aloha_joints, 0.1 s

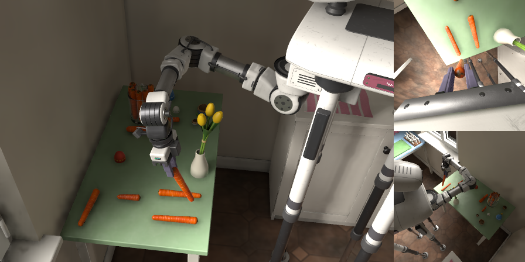R joints 4 100 -86 110 -68 92 95, 484 347 248, -19 -8 -98, 21 -98 4, 24. Torso joints 677. Base. Camera 60 1078 1161, 32 -68 -67, -89 -45 3
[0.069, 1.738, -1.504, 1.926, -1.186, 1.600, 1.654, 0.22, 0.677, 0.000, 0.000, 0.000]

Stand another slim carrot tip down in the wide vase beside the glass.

[0.215, 1.803, -1.477, 1.990, -1.147, 1.625, 1.766, 0.17, 0.677, 0.000, 0.000, 0.000]
